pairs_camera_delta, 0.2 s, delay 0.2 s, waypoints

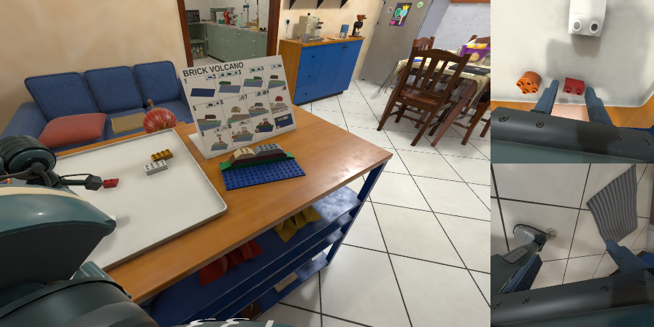R 281 805 291, -22 94 27, 21 32 -93, 110. L -422 158 452, -25 81 53, 33 58 -74, 46. Base. Head 30 39. Camera 1291, 0 -78 -63

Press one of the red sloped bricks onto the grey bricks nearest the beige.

R: position x=+0 y=+0 z=+0 | L: rotation rx=+0.0 ry=+0.4 rz=+0.3 grip=-12 | base forward=+0 left=+0 turn_left=+0.0
